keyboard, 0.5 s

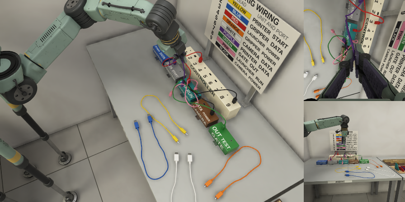R 105 610 621, 33 91 26, 71 -42 56, 2. Base. Camera 896, 0 82 57, 100 0 0

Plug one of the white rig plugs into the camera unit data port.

> a73 f33 w4 k8 q21 j7 x2
